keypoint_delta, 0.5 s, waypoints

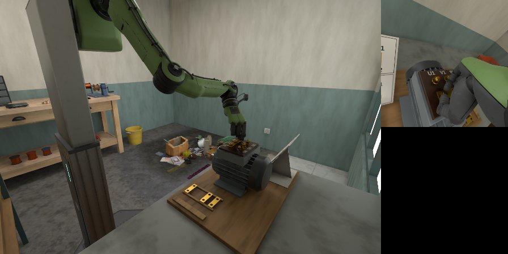R 193 280 657, 5 100 -8, 7 -8 -99, 2, tips 18 34 105, 18 58 108, 6 45 63, -10 43 56. Base. Camera 469, 0 32 95, 100 1 0

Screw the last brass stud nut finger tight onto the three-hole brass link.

R493501508524498481509498492t500502499i501496498m500500500r500500500 B500500500
